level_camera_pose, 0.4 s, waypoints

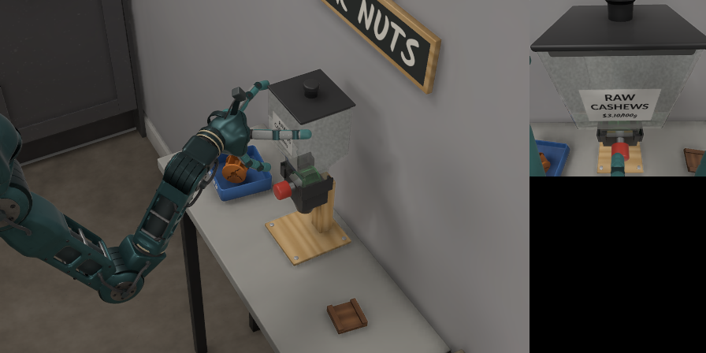R 29 992 1194, 85 27 45, 28 49 -83, 148, tips 0 -98 144, 94 54 138, -84 49 144. Base. Camera 1343, 0 69 73, 100 0 0
R507748548585527545528549417148t500500500i500500500m500500500 B500500500

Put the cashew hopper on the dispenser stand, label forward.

Rt500499499i492496505
